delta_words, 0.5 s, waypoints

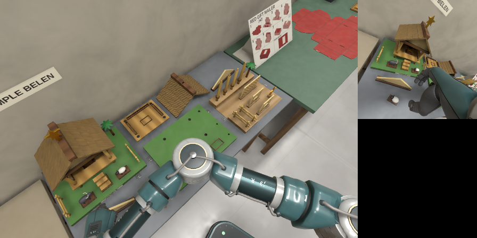R -244 681 21, 0 100 0, -29 0 96, 46, tips 15 16 124, 24 78 125, 6 78 125, -10 40 66, -22 39 59. Base. Camera 897, -2 86 51, 100 2 0

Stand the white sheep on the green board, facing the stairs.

R right 3 down 152 away 1 tipaway 0 close 1t500501500i500500500r500500500l500500500 B500500500
